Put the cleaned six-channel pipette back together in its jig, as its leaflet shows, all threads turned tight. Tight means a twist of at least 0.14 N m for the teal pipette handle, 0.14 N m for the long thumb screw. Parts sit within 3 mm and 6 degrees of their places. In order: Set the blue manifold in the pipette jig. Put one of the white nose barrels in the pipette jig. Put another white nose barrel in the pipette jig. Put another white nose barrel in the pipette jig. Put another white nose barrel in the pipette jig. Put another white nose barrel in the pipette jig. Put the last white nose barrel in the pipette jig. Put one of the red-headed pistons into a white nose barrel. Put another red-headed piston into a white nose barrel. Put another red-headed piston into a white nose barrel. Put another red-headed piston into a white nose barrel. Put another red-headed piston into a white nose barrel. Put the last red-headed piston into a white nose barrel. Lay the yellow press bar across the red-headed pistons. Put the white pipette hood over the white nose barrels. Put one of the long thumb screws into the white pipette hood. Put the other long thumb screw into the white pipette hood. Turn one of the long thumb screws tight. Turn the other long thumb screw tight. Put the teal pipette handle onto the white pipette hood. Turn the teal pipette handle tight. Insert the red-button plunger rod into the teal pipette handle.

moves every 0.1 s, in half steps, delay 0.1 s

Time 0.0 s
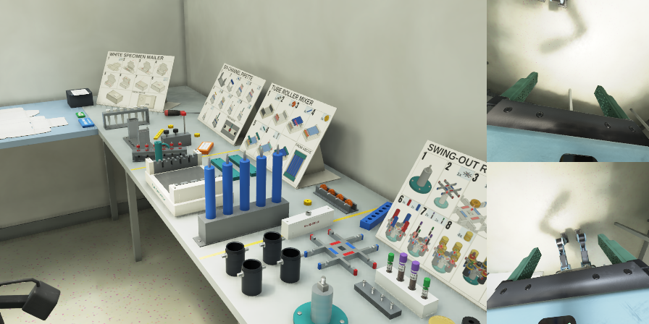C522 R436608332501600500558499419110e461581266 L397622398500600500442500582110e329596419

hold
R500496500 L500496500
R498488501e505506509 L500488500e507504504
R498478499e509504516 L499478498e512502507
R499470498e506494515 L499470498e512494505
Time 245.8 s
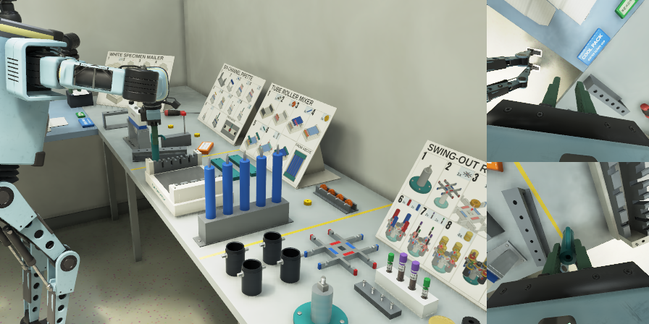C522 R415648669501600500524500403026e428580595 L313631775499600500565501576030e237585784

R417444560500486500500e521484577
R412444561500484500500
R412444563500484500500
R415444566501484502500
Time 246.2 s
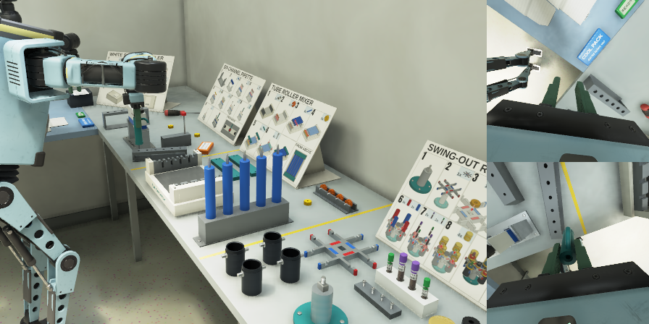C522 R397636682501600500535500406026e432577614 L313631775499600500565501576030e237585784

R421442571501484502500
R434440580500482500500e489466614
R449440588500482500500e480462610
R470442596502484499500e474466597
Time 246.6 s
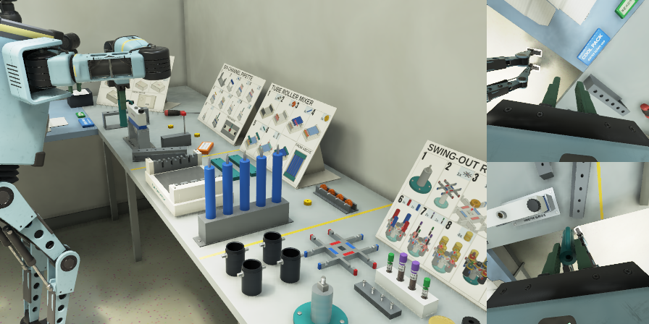C522 R382623699501600500547500412026e429570639 L313631775499600500565501576030e237585784

R492444600502484499500
R515450602502486499500
R531458597502488499500
R536472579502490499500
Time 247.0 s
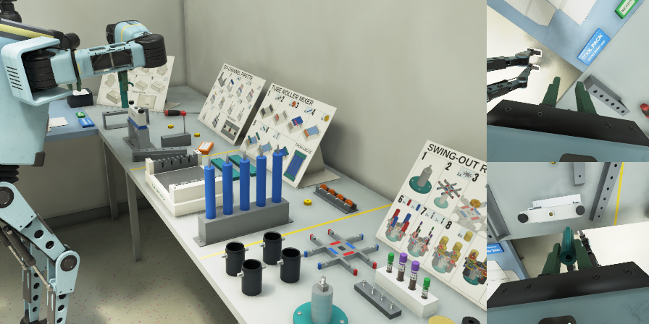C522 R384612721501600501556500417026e423565656 L313631775499600500565501576030e237585784

R531488557501492498500
R522510533
R513524515
R506520505500500500500
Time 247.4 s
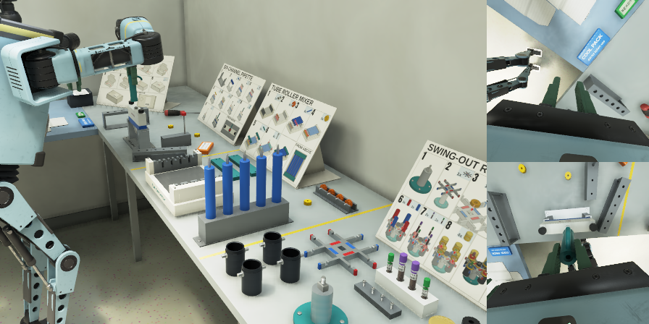C522 R389613730502600501559500420026e420566660 L313631775499600500565501576030e237585784

hold
hold
hold
R500502500
R500506500
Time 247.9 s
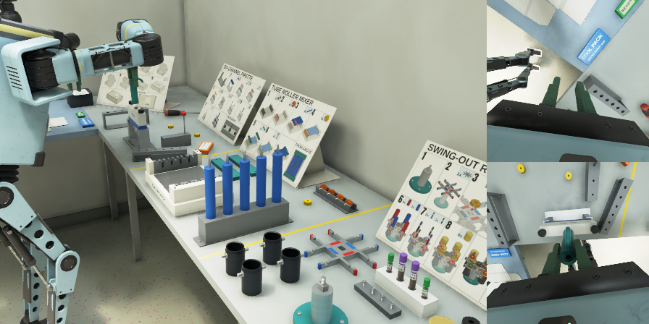C522 R389614730502600501559500420026e420567661 L313631775499600500565501576030e237585784

R500510500502500499500
R500512500
R500512500
R500512500
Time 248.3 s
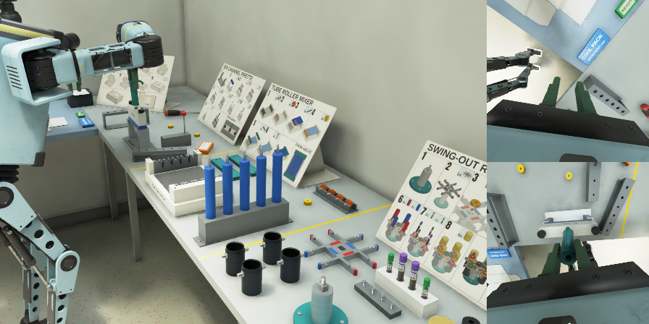C522 R389616730502600502559501420026e421568660 L313631775499600500565501576030e237585784

R500510500
R500510500
R500508500
R500500500
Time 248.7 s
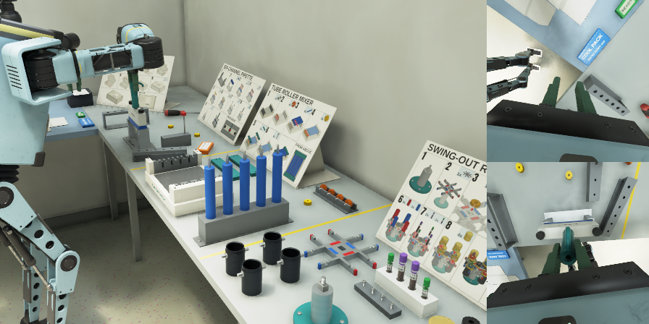C522 R389618730502600502559500420026e421569660 L313631775499600500565501576030e237585784

hold
hold
hold
hold
